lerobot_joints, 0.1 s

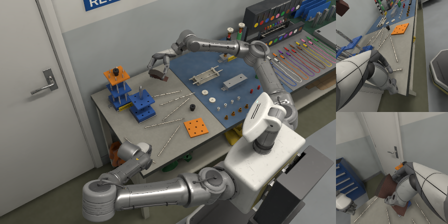R joints 81 54 -56 96 111 -49 41, 679 -21 295, -37 64 -68, 87 49 0, 36, tips 13 19 135, 25 73 136, 7 71 136, -11 78 132. L joints 97 86 -121 141 73 -23 14, 455 239 50, -10 3 -99, -47 88 7, 9, tips 17 -33 122, 18 -69 124, 6 -47 80, -11 -43 72. Torso joints 627. Base. Camera -166 670 1362, 46 -42 -78, -67 -75 1
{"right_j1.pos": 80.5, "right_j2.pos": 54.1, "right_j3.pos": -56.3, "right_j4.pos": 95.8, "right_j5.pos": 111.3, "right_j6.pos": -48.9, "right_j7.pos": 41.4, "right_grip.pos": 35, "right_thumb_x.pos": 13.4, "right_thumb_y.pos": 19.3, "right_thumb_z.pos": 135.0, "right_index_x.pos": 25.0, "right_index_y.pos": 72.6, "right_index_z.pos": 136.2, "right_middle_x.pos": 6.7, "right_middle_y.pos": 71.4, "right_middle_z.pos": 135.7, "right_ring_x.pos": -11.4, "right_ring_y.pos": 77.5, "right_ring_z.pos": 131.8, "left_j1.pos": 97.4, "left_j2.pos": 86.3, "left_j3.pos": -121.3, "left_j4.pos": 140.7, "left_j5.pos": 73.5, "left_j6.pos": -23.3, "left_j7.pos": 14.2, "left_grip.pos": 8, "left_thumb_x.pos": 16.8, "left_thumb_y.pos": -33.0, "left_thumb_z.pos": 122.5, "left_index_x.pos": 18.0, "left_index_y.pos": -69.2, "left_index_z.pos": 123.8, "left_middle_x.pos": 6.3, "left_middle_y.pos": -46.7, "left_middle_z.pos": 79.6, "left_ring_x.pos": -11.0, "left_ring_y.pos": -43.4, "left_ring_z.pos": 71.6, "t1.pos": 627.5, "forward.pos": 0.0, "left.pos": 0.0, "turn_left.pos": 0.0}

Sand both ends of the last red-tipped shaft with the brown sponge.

{"right_j1.pos": 79.8, "right_j2.pos": 54.1, "right_j3.pos": -56.8, "right_j4.pos": 96.3, "right_j5.pos": 110.9, "right_j6.pos": -48.0, "right_j7.pos": 41.2, "right_grip.pos": 21, "right_thumb_x.pos": 14.7, "right_thumb_y.pos": 28.2, "right_thumb_z.pos": 134.7, "right_index_x.pos": 24.6, "right_index_y.pos": 69.4, "right_index_z.pos": 135.2, "right_middle_x.pos": 6.6, "right_middle_y.pos": 67.8, "right_middle_z.pos": 134.6, "right_ring_x.pos": -11.8, "right_ring_y.pos": 75.7, "right_ring_z.pos": 131.4, "left_j1.pos": 95.2, "left_j2.pos": 85.6, "left_j3.pos": -121.2, "left_j4.pos": 140.3, "left_j5.pos": 69.8, "left_j6.pos": -22.5, "left_j7.pos": 16.3, "left_grip.pos": 8, "left_thumb_x.pos": 16.6, "left_thumb_y.pos": -33.0, "left_thumb_z.pos": 122.5, "left_index_x.pos": 17.9, "left_index_y.pos": -68.5, "left_index_z.pos": 123.7, "left_middle_x.pos": 6.2, "left_middle_y.pos": -46.8, "left_middle_z.pos": 79.8, "left_ring_x.pos": -11.0, "left_ring_y.pos": -43.4, "left_ring_z.pos": 71.7, "t1.pos": 638.3, "forward.pos": 0.0, "left.pos": 0.0, "turn_left.pos": 0.0}
